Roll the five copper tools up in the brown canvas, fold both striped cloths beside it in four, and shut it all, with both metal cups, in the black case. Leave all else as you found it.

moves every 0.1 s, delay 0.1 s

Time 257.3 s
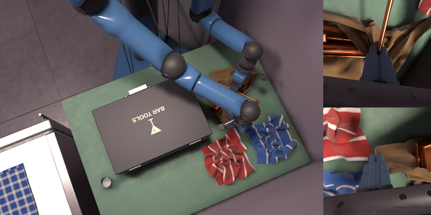C578 R576820301494600496441500581002e511756345 L581822338485587454442454432005e544799425

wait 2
R500500500499501500500
R499504500498507500500
R498508500497513499500
R498510500497516498500
R498510500497516499500
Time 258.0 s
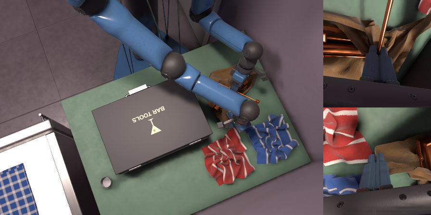C578 R576823301495600494452503588002e510758346 L581822339485588454442454432005e544799425

R498509500497516499500
R498510501497516499500
R498510501496516499500
R498509500497515499510
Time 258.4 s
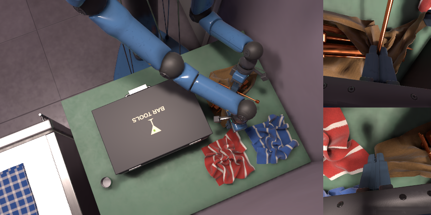C578 R575828302494599491476508597002e510760347 L581822339485588454442454432005e544799425

R498505500498509499507
R499501500499503499500
hold
hold
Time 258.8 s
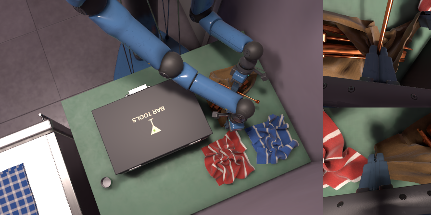C578 R575829302495599489487511599011e509761348 L581822339485588454442454432005e544799425

hold
hold
hold
hold
hold
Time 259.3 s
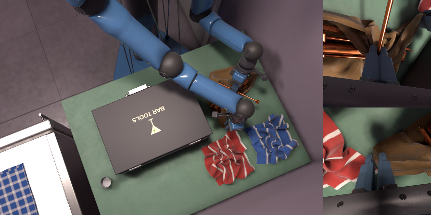C578 R575829302495599489487511599008e509761348 L581822339485588454442454432005e544799425

R500499500
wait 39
R500500500500500500508
hold
hold
hold
R500498501500501500503
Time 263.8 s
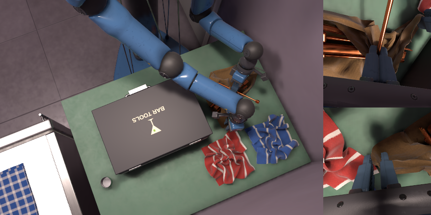C578 R575830301494599489487511599016e509761348 L581822339485588454442454432005e544799425

R500495502502507499500
R499491503505514498504
R499489502506517497500
R499489502506517497503
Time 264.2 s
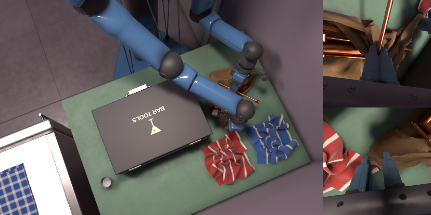C578 R574826302496600495505505600023e509760346 L581822339485588454442454432005e544799425

R499489503505517497500
R500488504505517497504
R500489503506516497500
R500490503505516497500
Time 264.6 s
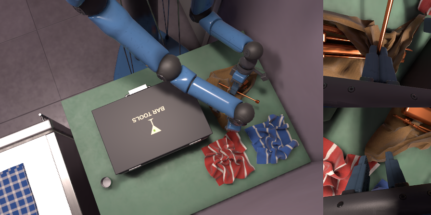C578 R574821304501600504530496595030e507761344 L581822339485588454442454432005e544799425

R500493505503517498500
R500497506501518500500
R501498506499518501500
R501498506499517501504
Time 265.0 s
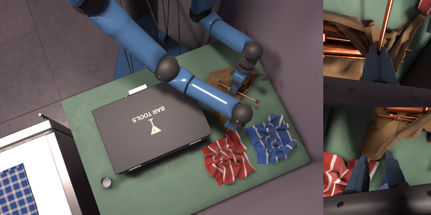C578 R575819306503600505555494583030e505764346 L581822339485588454442454432005e544799425

R501499507500517501500
R501498506499518501505
R501498506499518501500
R500498506499517501500
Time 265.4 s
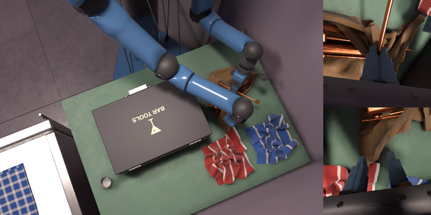C578 R575819309503600503576495565035e505765348 L581822339485588454442454432005e544799425

R500499506499517501500
R501499506500517501500
R501498506500517501500
R501498506499518501504
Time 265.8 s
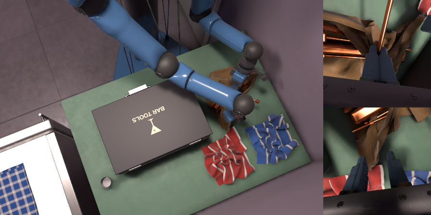C578 R575818311502600502590497543035e505766350 L581822339485588454442454432005e544799425

R501498506499518501500
R501498506499517501505
R500498507499517501500
R500499506500516501500
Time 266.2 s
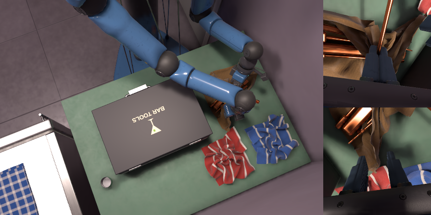C578 R576817314501600500599499516035e505767352 L581822339485588454442454432005e544799425

R500499503500510501500
hold
hold
hold
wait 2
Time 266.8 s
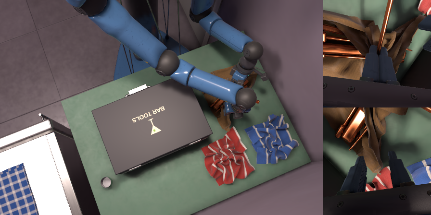C578 R576817315500600500600500508040e506767352 L581822339485588454442454432005e544799425

R500500501500499499500
R499502501501495497500
R497505502501491494500
R496507502501489493500
R497506503502489492497
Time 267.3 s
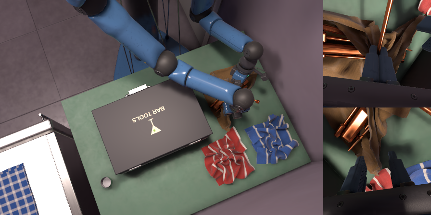C578 R575819315506600501598494517040e501772353 L581822339485588454442454432005e544799425

R497506503502489492500
R497507503501490493500
R498508502501494496500
R499510500
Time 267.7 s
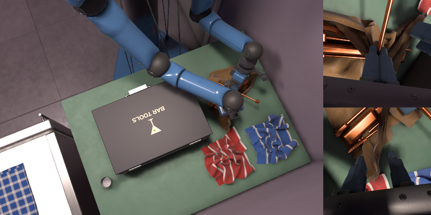C578 R574822316516599505593483532037e496776354 L581822339485588454442454432005e544799425

R500511500
R500511500
R500511500
R499510501
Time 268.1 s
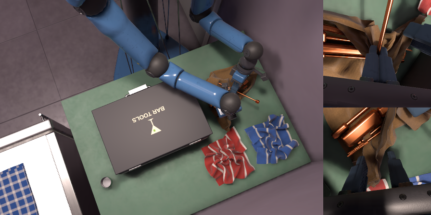C578 R574827316516598506593483532037e496777354 L581822339485588454442454432005e544799425

R500505500
hold
R500500500
R500500501500499500490
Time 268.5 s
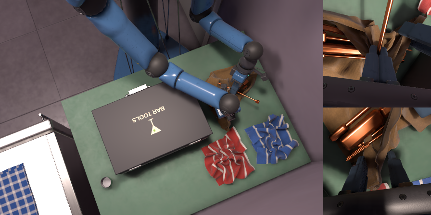C578 R574829316516598506593483532037e496777354 L581822339485588454442454432005e544799425

R500499501500499500490
R500499500500500500490
hold
R500500500500500500494
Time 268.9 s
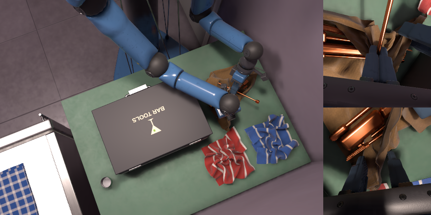C578 R574829316516598506593483533027e496777354 L581822339485588454442454432005e544799425

hold
R500499500500500500490
R500499500500500500490
R500500500500500500490
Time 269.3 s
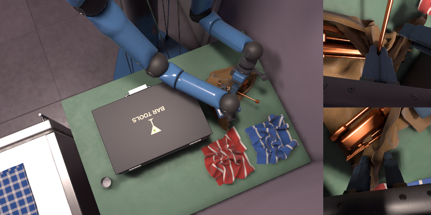C578 R574829316516598506593483533017e496777354 L581822339485588454442454432005e544799425

R499500500500500500496
hold
hold
hold
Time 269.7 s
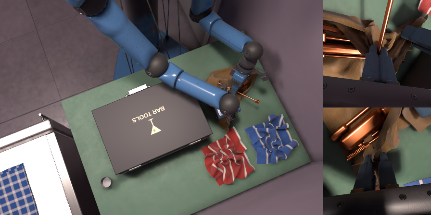C578 R574829316516598506593483533013e496777354 L581822339485588454442454432005e544799425

hold
R500500501500500500495
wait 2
R500499500
R500499500500500500495
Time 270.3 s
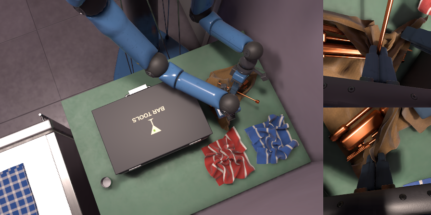C578 R574829316516598506593483533006e496777354 L581822339485588454442454432005e544799425

hold
hold
R500500500
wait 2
R500498497499493501500
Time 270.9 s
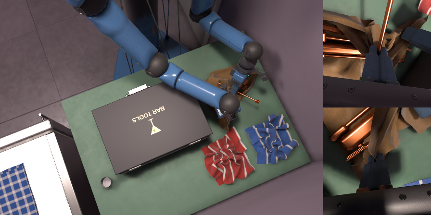C578 R574829316516598506593483533002e496777354 L581822339485588454442454432005e544799425

R500497494498485502500
R499497494498482502500
R499497494498482502500
R499497493498482502500
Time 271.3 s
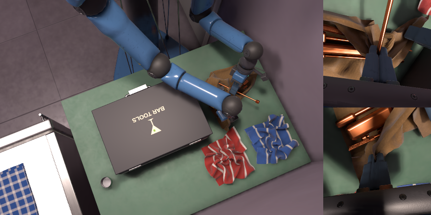C578 R574828314512599507582486555002e499774352 L581822338485587454443454432005e544799425

R499497492498482502500
R499497492498482502500
R499497493498482502500
R500496493498482502500
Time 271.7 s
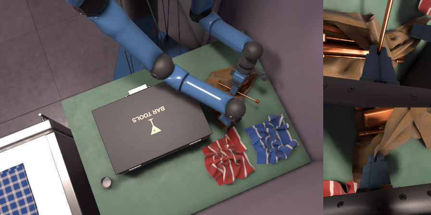C578 R574827311507600507564490576002e502770349 L581822339485588454442454432005e544799425

R500497494498482502500
R500497493498482502500
R499497494498483502500
R500497496498490501500
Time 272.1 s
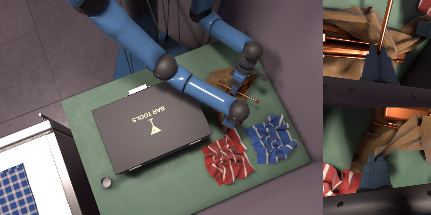C578 R574825308502600505541494591002e504766347 L581822339485588454442454432005e544799425

R500499499499497500500
hold
hold
R500504500
R502508500
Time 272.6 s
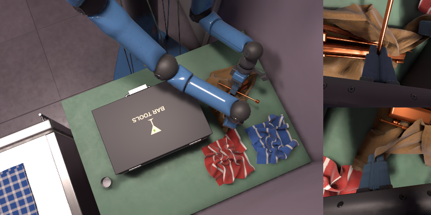C578 R574825308502600505538495592002e505765347 L581822339485588454442454432005e544799425

R503509500
R503508500500500500510
R502505500500500500507
hold
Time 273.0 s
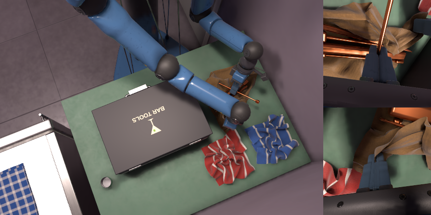C578 R575829307502600505539495592003e506763347 L581822339485588454442454432005e544799425

hold
hold
hold
hold
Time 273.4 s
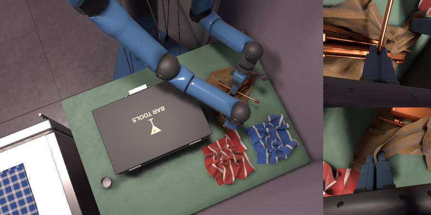C578 R575830308502600505538495592008e506764347 L581822339485588454442454432005e544799425

hold
R500500501500500500507
hold
R500499500
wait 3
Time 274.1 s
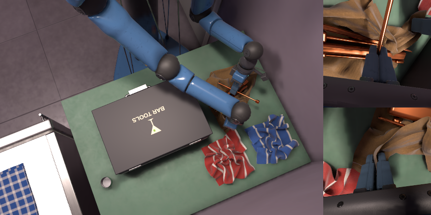C578 R575829308502600505538495592008e506764347 L581822339485588454442454432005e544799425

hold
hold
R499498501 L499499500499501501500
R498487502 L499499500496502503500
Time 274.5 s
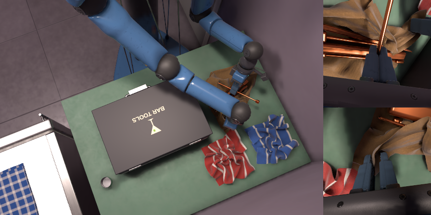C578 R575829308502600505538495592015e506764347 L581822338484587454442454433005e544799425

R496475503 L499499500494502504500
R495469504 L499499500492502505500
R495472506500500500500 L499499500492502505500
R495482514500501497500 L500499500492503505500
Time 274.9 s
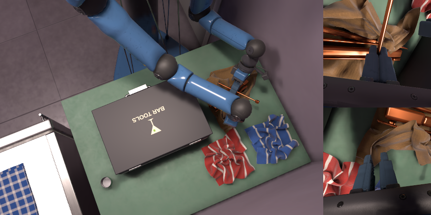C578 R573817309502600505538495592015e504767348 L581822338476580445444443440005e543799426

R494491522500502495500 L500499499492503506500
R493496526500503494500 L499499499492502506500
R493497526500503494500 L499498500492502505500
R493497526500503494500
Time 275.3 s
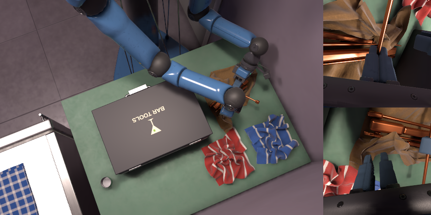C578 R570814320511599504542492591015e496777356 L580821338468570437447431450005e542799427

R494497526501502494500
R496500525502502494500 L500500500500500500500
R498502523504502494500
R499503522505502493500
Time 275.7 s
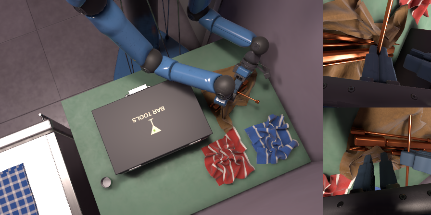C578 R568814331521598506544485589015e489784362 L580821338467569436447430451005e542799427

R500504522506502493500
R500504522506502493500
R499503522505502493500
R499503522505502493500
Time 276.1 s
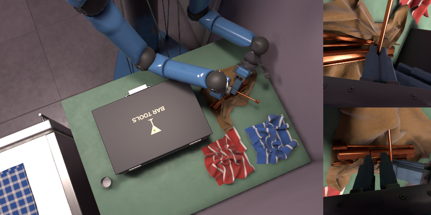C578 R568816341532594513544473586015e482789366 L580821338467570436447430451005e542799427

R499503520505502494500
R499502513
R500500504501501499500
hold
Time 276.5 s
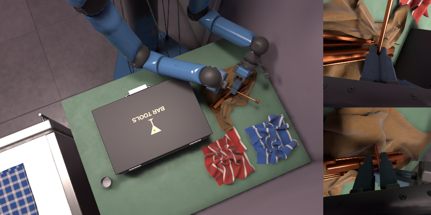C578 R568816346537591516545467583015e478791369 L580821338467570436447430451005e542799427

R500500500
R500501501
R501506502
R503511502
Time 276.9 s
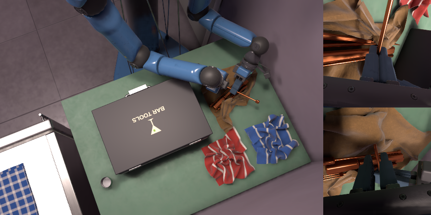C578 R568818347538591516545467583015e478791369 L580821338467570436447430451005e542799427

R504513502
R504513503
R503513503
R503512503
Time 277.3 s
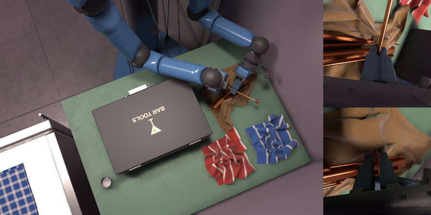C578 R570824348537591516545467583015e478792370 L580821338467570436447430451005e542799427

R502507502
hold
R500500500
R500500500500500500495
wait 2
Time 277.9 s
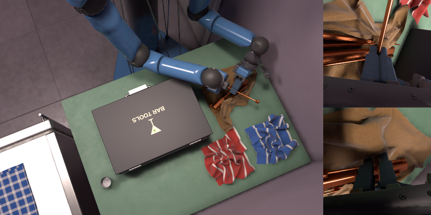C578 R570826348537591516545467583015e478792370 L580821338467570436447430451005e542799427

hold
hold
hold
R500500500500500500497
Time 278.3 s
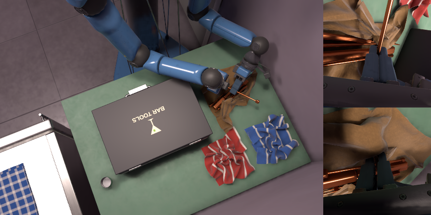C578 R570826348537591516545467583009e478792370 L580821338467570436447430451005e542799427

hold
hold
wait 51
L499500500
Re499496500 Le499496500
